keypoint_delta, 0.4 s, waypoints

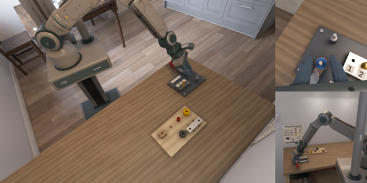R 194 623 594, 51 84 -19, -35 0 -94, 33. Camera 675, -12 79 61, 99 16 0

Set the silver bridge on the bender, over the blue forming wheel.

R498460451498500525510500511
